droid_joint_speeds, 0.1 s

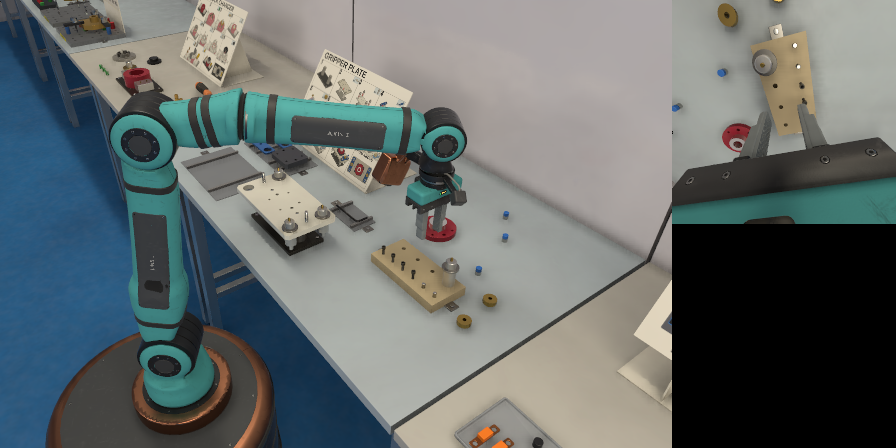R joints 22 2 94 0 84 -125, 634 -225 994, 0 1 -100, -97 -23 0, 36. Base. Camera 110 -1021 1700, 29 75 -59, 93 -37 -1

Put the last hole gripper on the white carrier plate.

[0.09, 0.10, -0.05, 0.00, -0.05, -0.09, 0.67, 0.000, 0.000, 0.00]
